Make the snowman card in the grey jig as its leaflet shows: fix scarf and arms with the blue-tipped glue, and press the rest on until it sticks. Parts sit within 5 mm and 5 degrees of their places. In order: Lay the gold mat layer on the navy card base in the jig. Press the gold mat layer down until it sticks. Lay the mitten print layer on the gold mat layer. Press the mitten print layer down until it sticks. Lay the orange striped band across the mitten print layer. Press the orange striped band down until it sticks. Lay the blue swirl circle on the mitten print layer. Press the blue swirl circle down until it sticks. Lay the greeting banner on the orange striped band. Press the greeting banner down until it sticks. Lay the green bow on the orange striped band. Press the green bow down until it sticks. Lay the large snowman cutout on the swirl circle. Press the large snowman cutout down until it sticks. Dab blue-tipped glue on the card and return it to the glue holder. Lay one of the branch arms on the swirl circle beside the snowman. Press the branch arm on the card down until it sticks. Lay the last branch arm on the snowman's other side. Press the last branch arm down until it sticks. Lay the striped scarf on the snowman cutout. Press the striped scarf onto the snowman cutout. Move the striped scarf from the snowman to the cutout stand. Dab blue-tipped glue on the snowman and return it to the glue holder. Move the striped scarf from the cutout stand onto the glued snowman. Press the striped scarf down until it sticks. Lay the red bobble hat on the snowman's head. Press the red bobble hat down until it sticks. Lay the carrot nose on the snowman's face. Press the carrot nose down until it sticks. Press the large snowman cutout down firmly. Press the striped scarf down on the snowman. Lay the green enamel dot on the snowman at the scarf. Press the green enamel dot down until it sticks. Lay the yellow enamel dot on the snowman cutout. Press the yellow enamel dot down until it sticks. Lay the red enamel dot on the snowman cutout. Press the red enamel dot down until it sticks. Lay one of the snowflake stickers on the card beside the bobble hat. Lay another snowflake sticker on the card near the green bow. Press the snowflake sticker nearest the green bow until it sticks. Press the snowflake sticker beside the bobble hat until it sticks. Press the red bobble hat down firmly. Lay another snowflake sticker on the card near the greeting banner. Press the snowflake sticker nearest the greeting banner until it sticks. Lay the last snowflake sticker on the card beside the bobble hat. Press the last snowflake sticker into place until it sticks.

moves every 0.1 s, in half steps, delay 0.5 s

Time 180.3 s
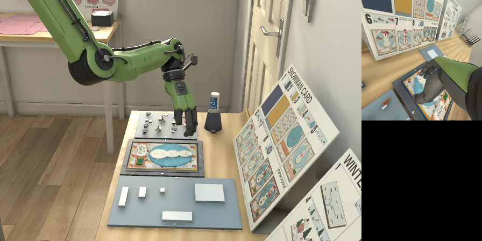C527 R508637524496599511542512410053t515512624i523580626m506580625r490540566e451578486

R528474529501464498500t500497500
R526474530500462496500
R526474530499462497500t500499500
R525474532497464496500
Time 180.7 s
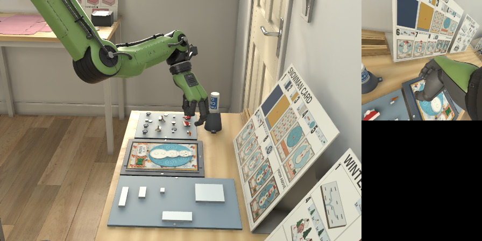C527 R514632529492599511564514425043t515519624i523576625m506577625r490540565e454577485

R524474534498464495500
R522476533498462495500
R519478534496462494500
R519480535496464494500
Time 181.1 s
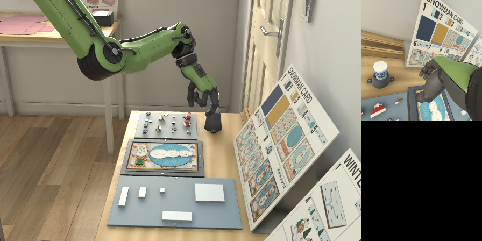C527 R520627535491599509582512445050t515515624i523580625m506579625r490540566e456575486

R518484537496464494500
R516488541496464494500
R515492543496464494500
R512500544496464494500
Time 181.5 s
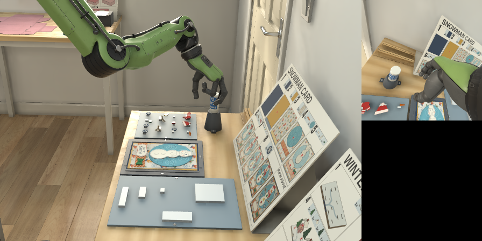C527 R525622541492600504594509468050t515514624i523580625m506579625r490540566e458574488

R512508545496464494500
R509514542498468495500
R507516537500476496500
R504510520500486496500
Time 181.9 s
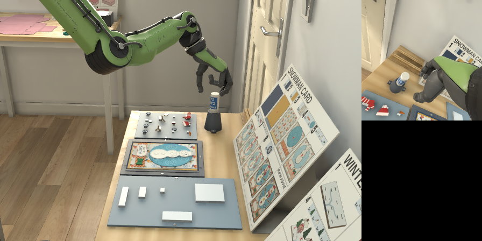C527 R529619549496600500600504493050t515514624i523580625m506579625r490540566e459573492

R501504507
hold
hold
hold
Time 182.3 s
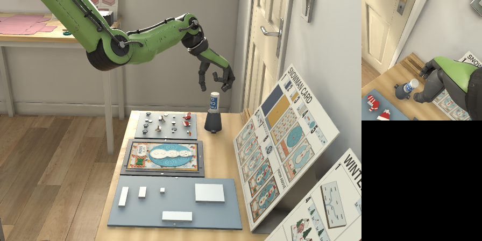C527 R531621558500600497599501517050t515514624i523580625m506579625r490540566e459573497

hold
hold
hold
R500516500504504502500
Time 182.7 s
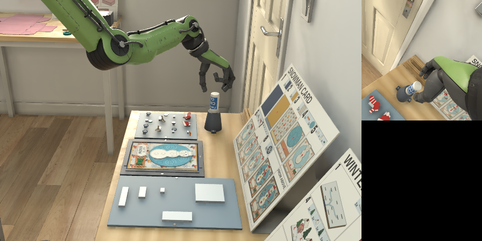C527 R532622559501600497598499521050t515514624i523580625m506579625r490540566e459573498

R502532501505506503500
R501538503505504503500
R502536501502498501500
R500534500500494500500
R500532500
R500520500
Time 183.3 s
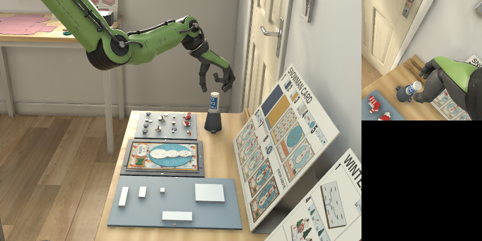C527 R532623559501600498598500520050t515514624i523580625m506579625r490540566e459573499

R500506500501498498500
hold
R498500499500500500500
Rt500504500i500496500m500496500
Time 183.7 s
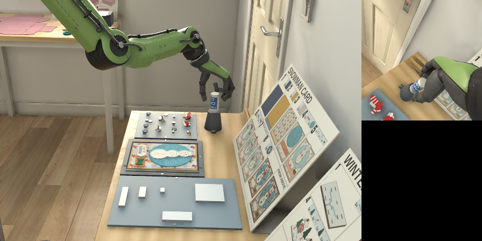C527 R532630559500600500598501521050t515514624i523580625m506579625r490540566e458574500

Rt500505500i500495500
Rt500505500i500495500m500496500
Rt500504500i500495500m500496500
Rt500504500i500495500m500496500
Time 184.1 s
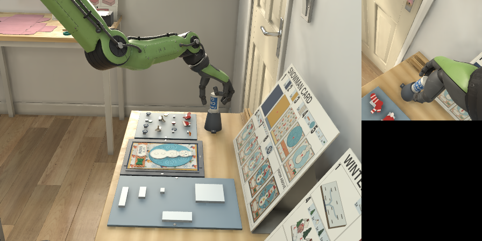C527 R532633560500600500597500522050t515514624i523580625m506579625r490540566e457574500

Ri500495500m500496500
Rt500504500i500495500m500496500
Rt500504500i500495500m500496500
Rt500504500i500495500m500496500
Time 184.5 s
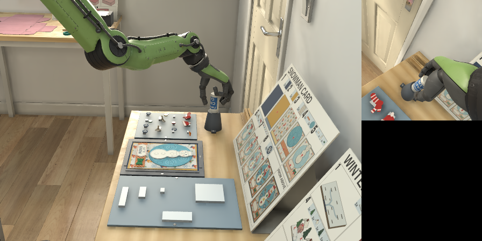C527 R532633559500600500598500522042t515518624i523575625m506575625r490540566e457574500

Rt500504500i500495500m500496500
Rt500504500i500494500m500496500
Rt500504500i500494500m500496500
Rt500502499i500498499m500499500
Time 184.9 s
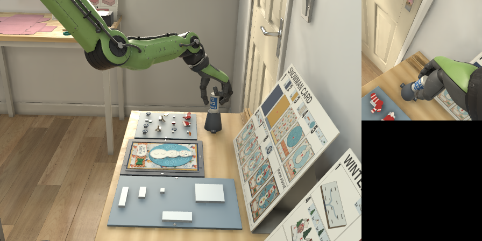C527 R532633559500600500598500522032t515522624i523569625m506570625r490540566e457574500

R500500500t500507498i500497498m500498499r500500498
R500498500t500508498r500500497
R500490500t500508498i499496499m500497499r500500497
R500482500500502500500r500500497
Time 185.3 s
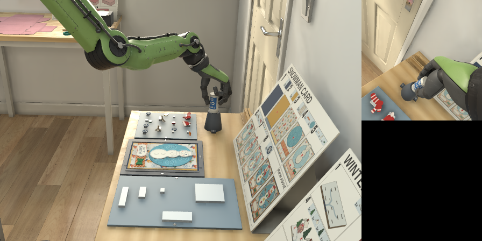C527 R532633559500600500598500522023t515526625i523564626m506566625r490540566e457574500

R500476500500504500500t501507499r500500497
R500468500500506500500r500500497
R500454500500508500500
R500444500500508500500r500501498
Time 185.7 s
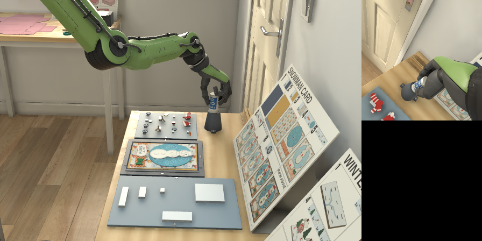C527 R532633559500600500598500522022t515527624i524563625m506565625r490540564e458574500

R499442502500510500500
R499450502500508500500
R500468500r500501498
R500488500500502500500
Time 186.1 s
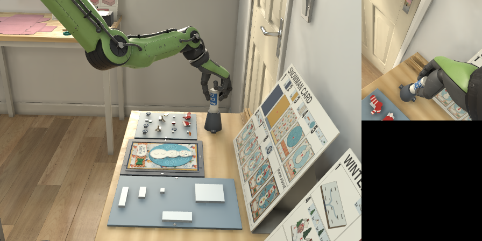C527 R532628559500600500598500519022t515527624i524563626m506565625r490540560e458574500

hold
hold
R480500477500506500500
R460500454500512500500
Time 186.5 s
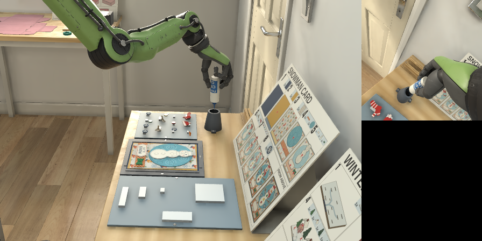C527 R532617560500600500599500513022t515527624i524563626m506565625r490541559e460572499

R444508436498512499500
R440518431498508499500
R439528429498506499500
R438530431500506500500
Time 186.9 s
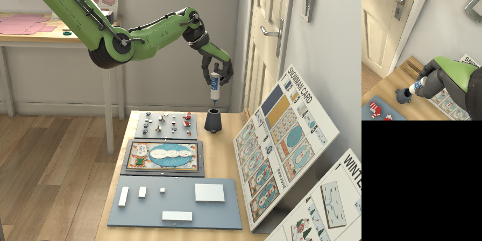C527 R532616560500600500599500512022t515527624i524563626m506565625r490542557e460572499

R438530431
R438528431500504500500
R440530431499502502500
R442532435501498503500
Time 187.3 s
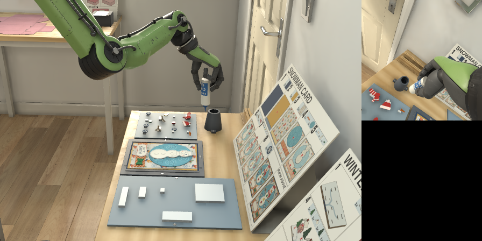C527 R522617548501600500600499505022t515527624i524563626m506565625r490542557e456575485

R451536445499490502500
R463534458499484502500
R478528476499486502500
R490518493500490500500
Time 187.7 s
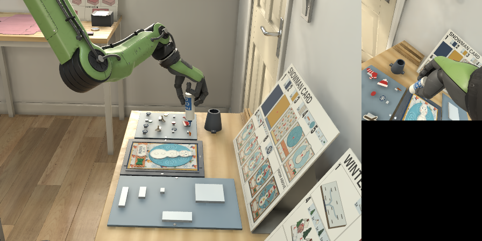C527 R510623533501600500600499502022t515527624i524563626m506565625r490542557e449574466

R497514501500494500500
R499512502500494500500
hold
hold
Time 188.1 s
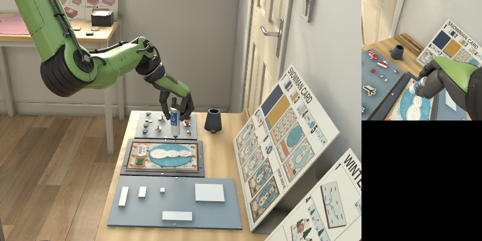C527 R500630521500600500600500508022t515527624i524563626m506565625r490542557e445570452

hold
hold
hold
R501490498500508500500
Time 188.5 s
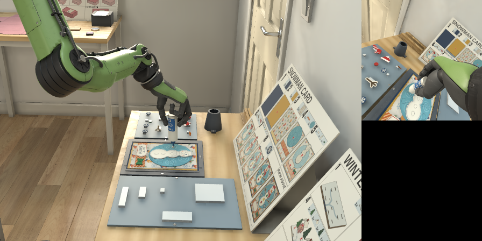C527 R499633520500600500599500514022t515527624i524563626m506565625r490542557e443570450

R502480496500514500500
R506478492500520500500t502507498m500496498
R506486487500520500500
R508494484499522502500
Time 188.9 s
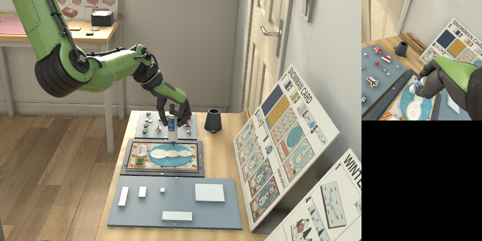C527 R499633521500600500599500514022t515527624i524563626m506565625r490542557e443570450

R509496482499520502500
R509498482500520500500
R509498480500520500500
R509498480500522500500
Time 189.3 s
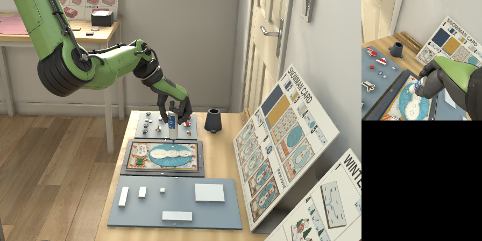C527 R499630519500600500600500503022t516527624i524563626m506565625r490542557e444569450

R509498480500520500500
R508502479498518499500
R508504479498514499500t499508499
R506506487
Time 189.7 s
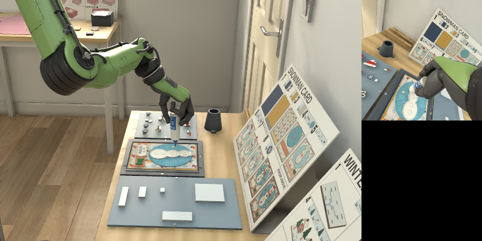C527 R501630515499600500599501489022t517527624i524563626m506565625r490542557e446569451

R503508495500500500500
R501506498500496500500
R498506499500494500500
R500506500500494500500
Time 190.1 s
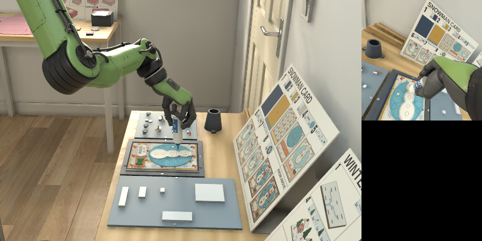C527 R503630511500600500597500475021t517527624i524563626m506565625r490542557e447568451

R500506500500494500500
R500504500500494500500
R500504500500494500500
hold
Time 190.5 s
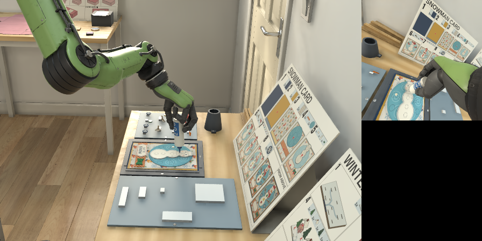C527 R504631510500600500597500475022t515527625i524563626m506565625r490542557e447568450

hold
hold
hold
Rt501508498m500498500
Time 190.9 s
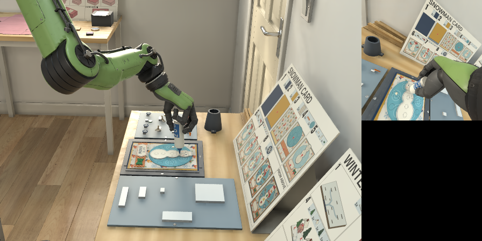C527 R504633510500600500598500480021t515527625i524563625m506565625r490542557e447568450

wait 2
R500496500500508500500
R498490499500516500500
R498484499500520500500
R497484496501520498500
R490488484501518498500
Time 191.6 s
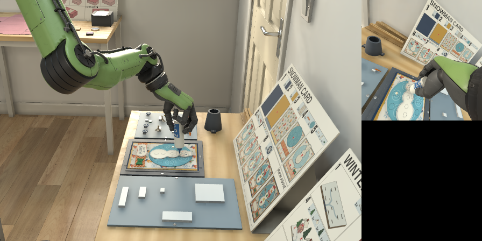C527 R504633510500600500598500481021t516528625i524563626m506565625r490542557e447567449

R484496468498518499500
R477502456498516499500
R478506454499514497500
R483510465500510500500
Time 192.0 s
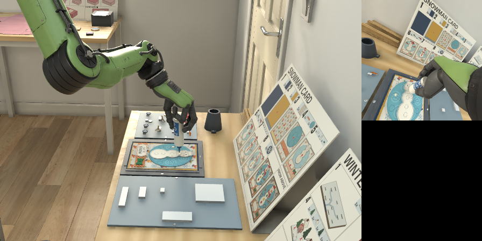C527 R503631510500600500595500470022t516528625i524563626m506565625r490542557e447568451

R491514482
R496516494501502503500
R501516498
hold
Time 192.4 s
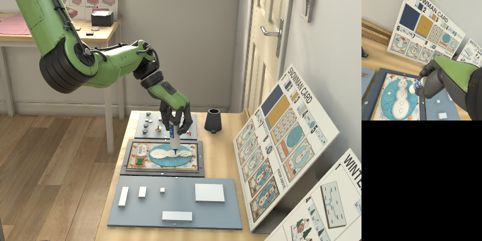C527 R500630503501600500591499459022t516528625i524563626m506565625r490542557e447566448

Rm500496498
hold
hold
hold
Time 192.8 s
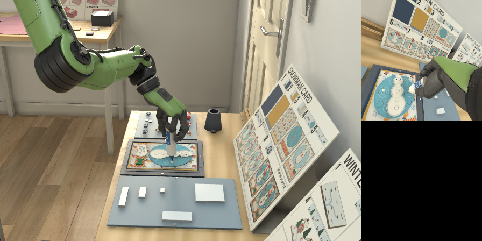C527 R498633499500600500590500455022t516528625i524563626m506565625r490542557e445565445

R503486508498500499500
R508470521
R524464547499492497500
R538470569500484500500
R545476581499478502500
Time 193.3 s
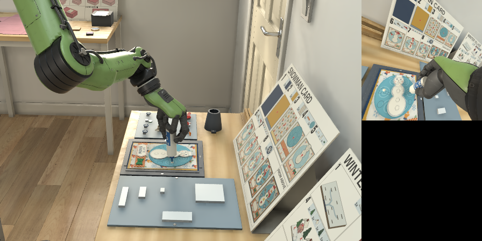C527 R498633499500600500590500455021t516528624i524563626m506565625r490542557e445565445

R548476585499478502500
R548476585502478501500
R548476585502476501500
R547476582502474501500
